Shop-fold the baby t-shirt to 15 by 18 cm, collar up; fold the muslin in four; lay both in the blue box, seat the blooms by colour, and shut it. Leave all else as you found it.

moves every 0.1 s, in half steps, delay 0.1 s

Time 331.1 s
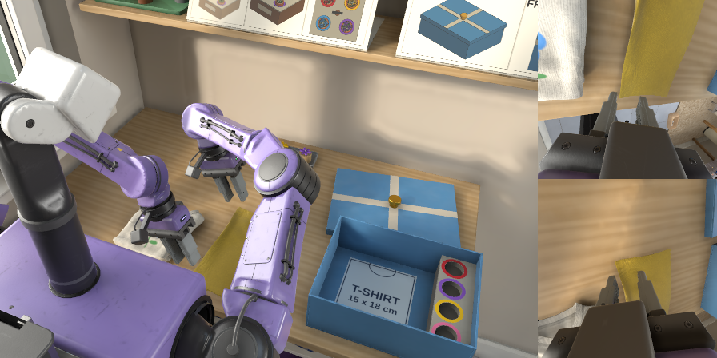C540 R484696468531595490589467469032e513628404 L459696419530594486584467456032e368610442

R536484468507458512500 L499486521513538510500e509512511
R538484464507454512503 L502486524513542507503
R538486461509450514500 L500488526513546507500
R537486460509448514500e600512442 L503488526515548506500
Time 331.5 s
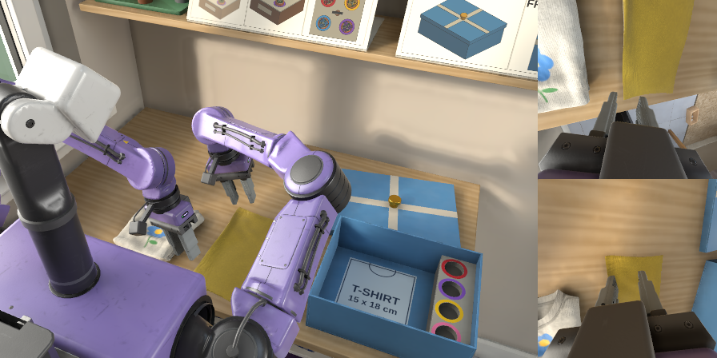C540 R489694464526597500596474488035e527626397 L459694423524596487575474439035e369612444

R534488457509448514500e596520440 L503490526515548506500
R533490458507448512500e587524439 L503490526514548504500
R528494459506450511500e576524441 L503492526513546503500
R523496461503452510500e565528447 L505494525511544501500
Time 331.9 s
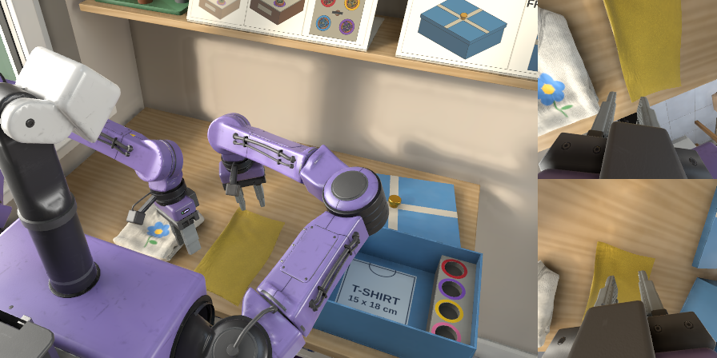C540 R494692457518598511597481513035e541629388 L460692427518598489558481421035e371614445

R514498463503456510500e556528452 L506498523510542500500
R511500463500458510503e549528455 L508500522509542498503
R505502462500458510500e544528456 L513504523510542497500
R505504462500456510500e540528457 L516504523509544495500
